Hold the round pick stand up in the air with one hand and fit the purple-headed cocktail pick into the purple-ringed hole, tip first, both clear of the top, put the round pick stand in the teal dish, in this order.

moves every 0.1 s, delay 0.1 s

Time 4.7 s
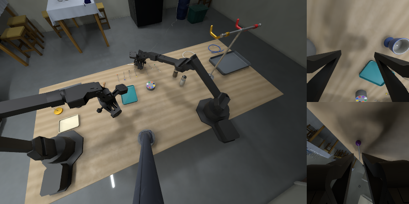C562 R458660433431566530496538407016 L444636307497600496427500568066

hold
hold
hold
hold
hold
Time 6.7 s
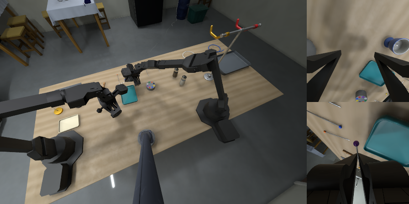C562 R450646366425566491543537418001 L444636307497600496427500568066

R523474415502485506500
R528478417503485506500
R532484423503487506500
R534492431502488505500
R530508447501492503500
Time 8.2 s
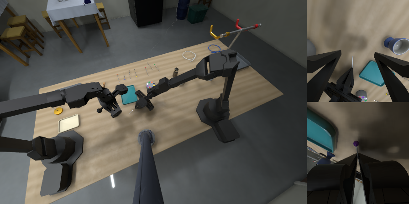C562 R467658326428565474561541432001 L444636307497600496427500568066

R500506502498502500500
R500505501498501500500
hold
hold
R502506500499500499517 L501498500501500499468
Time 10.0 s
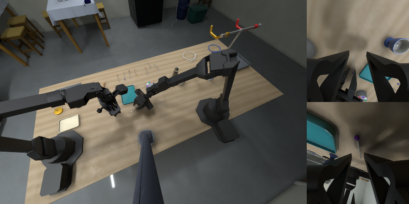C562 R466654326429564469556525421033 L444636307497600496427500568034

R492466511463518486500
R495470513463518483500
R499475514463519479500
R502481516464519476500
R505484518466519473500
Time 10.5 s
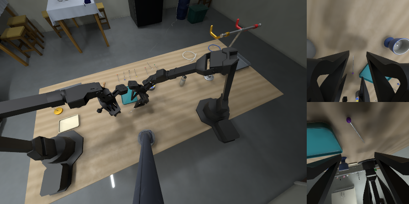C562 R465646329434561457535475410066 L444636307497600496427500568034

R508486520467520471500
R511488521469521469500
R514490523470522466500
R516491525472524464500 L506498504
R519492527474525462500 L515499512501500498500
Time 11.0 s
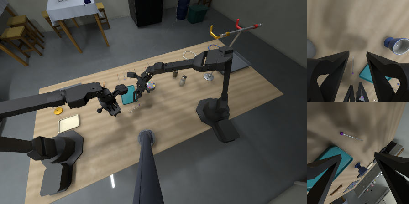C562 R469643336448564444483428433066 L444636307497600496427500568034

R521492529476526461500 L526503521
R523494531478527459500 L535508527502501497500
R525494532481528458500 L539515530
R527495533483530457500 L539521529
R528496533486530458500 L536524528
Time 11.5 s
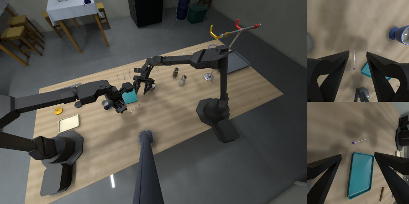C562 R477643346463570439429436470066 L452639312498600497427501569034

R527497532489529460500 L531526525502500498500
R525499530491527463500 L526524522
R522501527494523468500 L522522518502501497500
R517506520496518476500 L518517516
R511513512497511486500 L515513514
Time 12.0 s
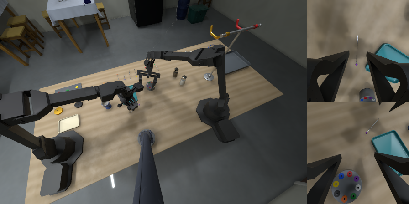C562 R488644356480576438402484512066 L462650320499600498428501569034

R505515505 L511508511
R502510502 L508503508
hold
hold
hold
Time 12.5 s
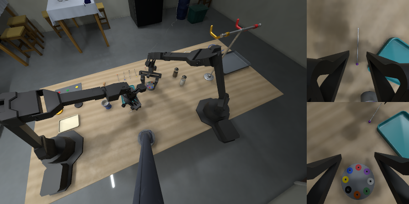C562 R491649359484577438402497522066 L465655323499600498428501570034

R501502501 L501501502500498499486
R502507502501501502500 L498507500500497500500
R502513502 L497513499499496500500
R501516502501501502500 L497517498499496500500
R501518503 L498518499
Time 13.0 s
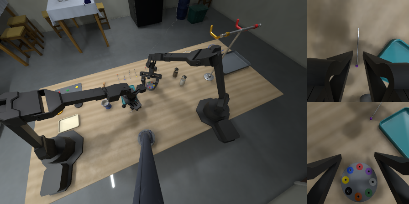C562 R492653359483577438403496522066 L465658323499600497426501568020

R500518505 L499517500
R500513512501501502500 L499515500
R500506517501500502500 L499511501
R500500520 L500507501
R500496520
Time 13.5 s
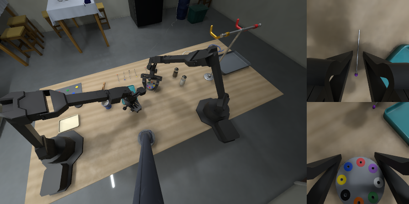C562 R492659363483577439403496522066 L465663322499600497426501567020

R500495514501500502500
hold
hold
hold
R498494505501500502490 L500503501500499500480
R498494505501500502460
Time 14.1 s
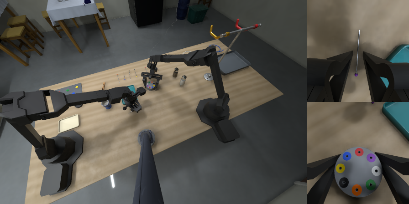C562 R493659365483577439403495522066 L465663322499600497426501567020

R498494505501500502490
R498494505501500502490
R498494505501500502490
hold
hold
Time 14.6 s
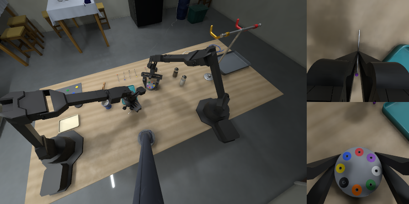C562 R493659365483577439403495522066 L464663323499600497425501566001

hold
R496471504503500503500 L503475502501500497500
R492448503504501504500 L503448503499501494500
R482427501504508504500 L495433499491507487500
R469413499504517506500 L488424497484512477500
R456417495503529505500 L484428496480515468500
R447433491501539504500 L483436496481515463500
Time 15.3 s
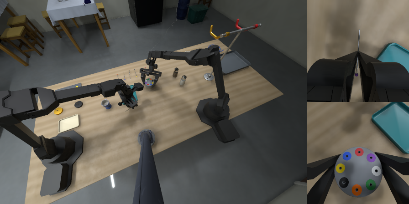C562 R488646365477578441407500537066 L461649321511597480435523573001

R440447489501545503500 L487440499485514458500
R437454487502547503500 L490440503491512454500
R436454485502547504500 L492439509498509451500
R436453484503545505500 L492439514504506450500
R442462484503540504500 L491439521510502450500
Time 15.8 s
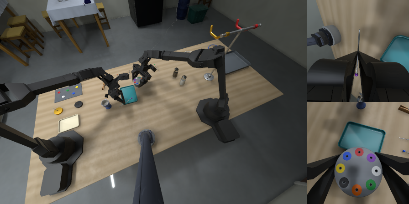C562 R468640361453579461442505581066 L457634321551577460470559575001

R449471484503535503500 L489441526515498451500
R458473486503528503500 L485443533520493453500
R466475487502522503500 L480445538524488456500
R473478490502516503500 L475448543528484460500
R479480492502511503500 L470451546531480464500
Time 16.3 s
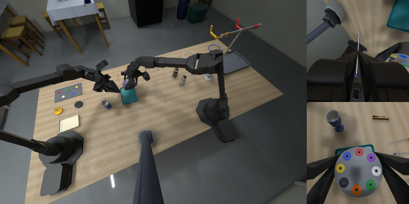C562 R452637355444582486484506598066 L451617334590536478503547588001

R484481496 L466454548533476468500
R489481498502503504500 L466459548532473473500
R492480500 L476471547528474479500
R494478501502501505500 L490484543522477486500
R495478501 L509494535514484491500
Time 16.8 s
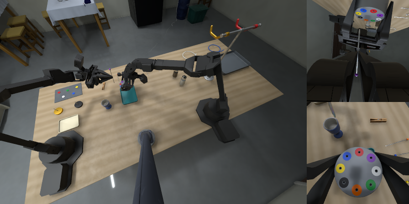C562 R449636353444582489489505599066 L442607352599505516484510598001

L522505526507490495500
L524512513502496497500
L518514504501499498500
L509511501
hold
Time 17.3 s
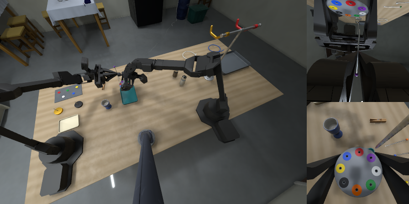C562 R449636353444582489489505599066 L447611358597501524476506597001

L502501500500500499500
hold
hold
L502502498502500499500
L503507498503500498500
L504511498
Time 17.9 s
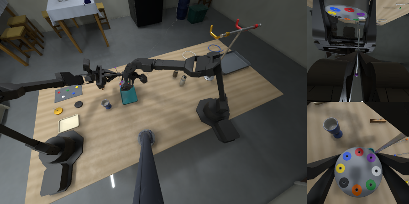C562 R449636353444582489489505599066 L448613358597501524476506597001

L503511498
L502507499
hold
hold
hold
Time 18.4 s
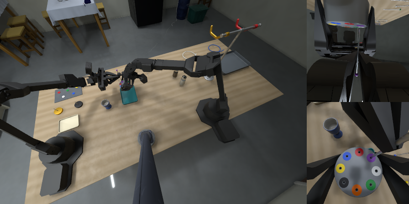C562 R449636353444582490489505599066 L448617358597499524476504597001

L501500499
L501503499
L501505499
L501506499
L501506499
L501507499
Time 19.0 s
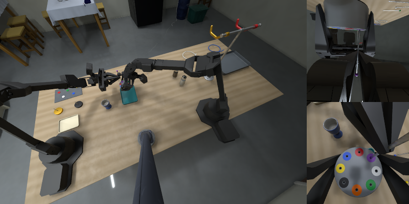C562 R449636353444582489489505599066 L448619358597499524476504597001

hold
hold
hold
hold
L501501498
L501504498
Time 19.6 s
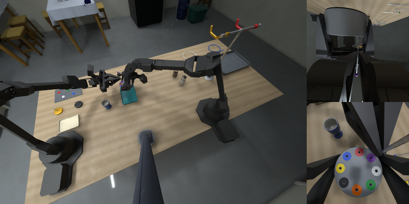C562 R449636353444582489489505599066 L448621358597499524476504597001

L501507498
L501509498500500499500
L501510498
L501509499
hold
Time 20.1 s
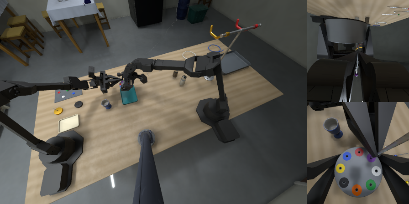C562 R449636353444582489489505599066 L448624358597499524476504597001

hold
hold
L501503498500500500521
hold
hold
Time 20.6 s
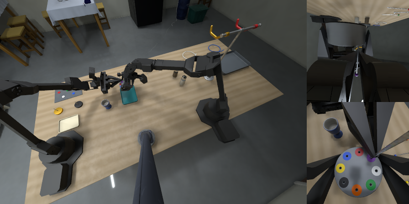C562 R449636353444582490489505599066 L448625358597498525476504597006

hold
hold
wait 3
L494493497501500499500
L481482491504500499500
L468472482505500498500
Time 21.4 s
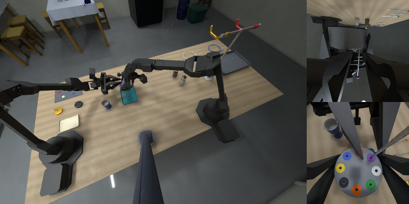C562 R449636353444582490489505599066 L448626357597499524476505597022

L459461470
R497487502501501504500 L460458463
R500502502500502504500 L467463463
R502519503 L476471470
R503531503500503505500 L486478480
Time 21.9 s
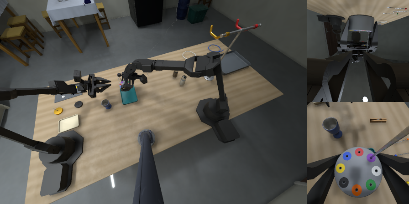C562 R449638353444582490490505599066 L435619346597498524476503597022

R502535504
R502533503500503504500
R501527503
R500520503
R499511504501502503500
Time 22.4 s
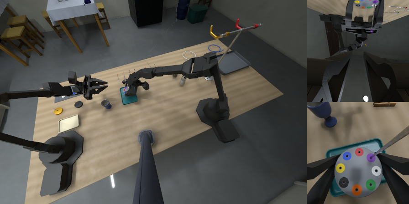C562 R451655353442581491491505599066 L433617343597498524476503597022

R498502504
hold
hold
hold
R497492502
R496495502
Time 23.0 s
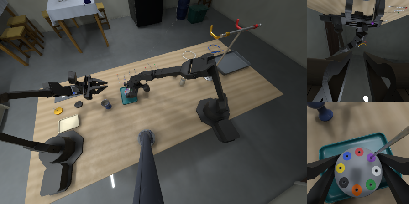C562 R452658354442581491492505600066 L433617343597498524476503597022

R496498502500501504500
R496498502
R497496502
hold
hold
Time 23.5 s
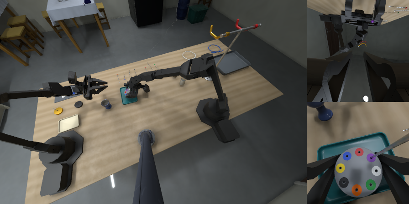C562 R451659354440579491492505600066 L433617343597498524476503597022

R499496502500501501510
hold
hold
hold
R498494501
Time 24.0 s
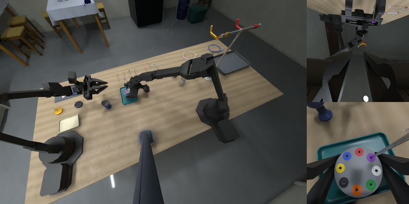C562 R451659354440579491493505600066 L433617343597498524476503597022

R489482500501500502500
R481466498501499503500
R480443499502499505500
R487426500502499506500
R504415501
R518401502502499506500
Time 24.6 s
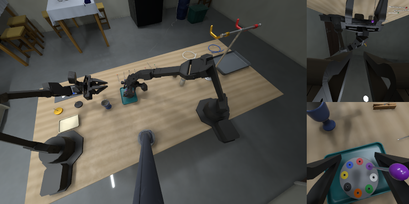C562 R448653353440580491493506600066 L433617343597498524476503597022

R529396503503498507500
R537405503
R538421502
R534434501502499505500
R524450501
